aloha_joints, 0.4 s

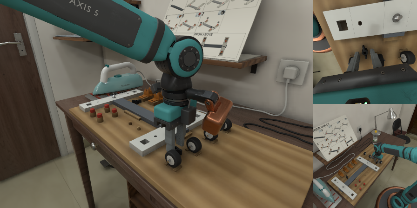R joints -4 -12 128 0 64 67, 495 33 806, 0 0 -100, 89 46 0, 32. Camera 315 -322 1084, 32 87 -38, 94 -35 -2
[-0.076, -0.208, 2.234, 0.001, 1.115, 1.173, 0.29]

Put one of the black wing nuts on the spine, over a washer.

[-0.076, -0.200, 2.254, 0.001, 1.086, 1.173, 0.29]
